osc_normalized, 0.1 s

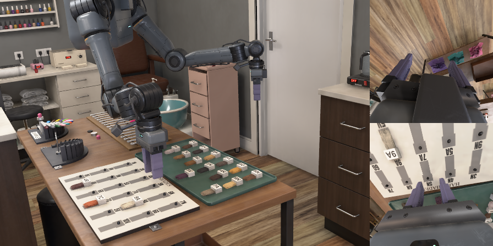R 312 -638 54, 0 0 -100, -60 80 0, 41. L 614 183 56, 0 0 -100, 0 -100 0, 94. Base. Camera 573 -1651 511, -15 94 -30, 99 14 -7

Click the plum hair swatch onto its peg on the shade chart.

[0.110, 0.090, 0.000, 0.000, 0.000, 0.000, 0.13, 0.000, 0.000, 0.000, 0.000, 0.000, 0.000, -1.00, 0.000, 0.000, 0.000]
